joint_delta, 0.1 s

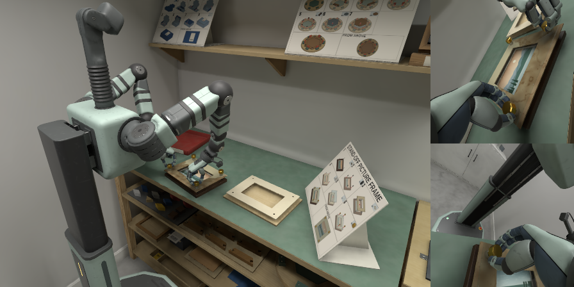R joints 118 14 18 108 0 -41 -141, 350 -128 930, 1 0 -100, -80 60 0, 19, tips 14 23 104, 20 55 105, 5 53 105, -8 36 46. L joints 118 9 28 137 21 50 -14, 366 87 931, 0 1 -100, -91 40 0, 19, tips 12 -23 104, 21 -55 105, 5 -54 105, -9 -36 47. Torso joints 826. Base. Camera -343 -886 1617, 66 61 -43, 68 -74 -1

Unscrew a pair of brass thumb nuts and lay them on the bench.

R505439488478502449422485t499515496i499494498m500494498r500500500 L485402572499750489871485t503486496i498508497m500507497r500500500 T499 B500500500
